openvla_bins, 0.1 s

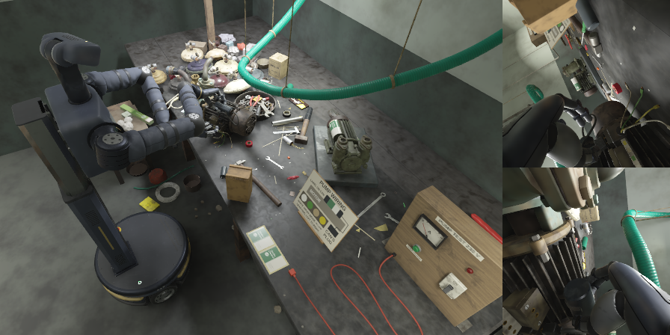R -156 -314 1644, 62 67 41, 44 -73 52, 38, tips 14 18 125, 23 72 126, 6 70 124, -10 44 56, -22 42 51. L -199 -206 1611, 61 -43 67, -78 -46 42, 40, tips 15 -19 125, 24 -74 126, 6 -74 125, -10 -41 66, -22 -39 59. Base. Camera 1932, 0 -68 -73

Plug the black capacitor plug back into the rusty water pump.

128 128 128 128 128 128 63 128 128 128 128 129 128 128 129 129 128 128 128 128 128 128 132 124 130 132 129 122 106 128 128 128 128 128 128 128 128 128 128 128 128 128 128 128 128 128 128
